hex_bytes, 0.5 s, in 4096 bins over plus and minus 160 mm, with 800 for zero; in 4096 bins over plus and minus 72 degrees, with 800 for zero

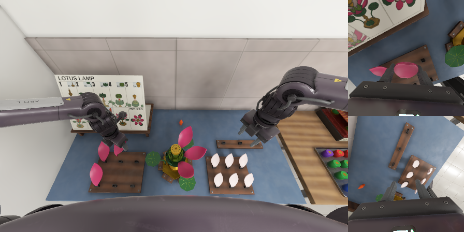R 300 511 256, 0 100 0, 51 0 -86, 52. L -258 621 273, 0 100 1, 86 0 -51, 58. Base. Head 0 54. Camera 741, 0 81 58, 100 0 0

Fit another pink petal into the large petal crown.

80480180280080080086B92F9856F580A7F9DA08FE800800800800800
